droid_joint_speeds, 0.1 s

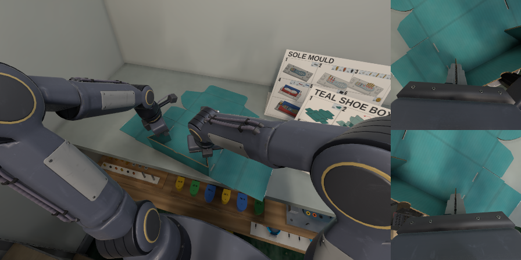R joints -58 42 -7 98 -26 47 40, 378 130 88, 27 5 -96, 47 -88 9, 2. L joints 24 5 9 118 -15 40 -50, 399 309 88, 25 -11 -96, -66 -75 -8, 2. Torso joints 472. Base. Head 23 50. Camera 43 31 630, 59 25 -77, 39 -92 0

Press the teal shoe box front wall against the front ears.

[-0.35, -0.09, -0.53, 0.19, 0.13, -0.02, 1.35, 1.00, -0.03, -0.02, -0.21, -0.05, -0.09, -0.22, 1.38, 1.00, -0.001, 0.000, 0.000, 0.00, 0.00, 0.00]
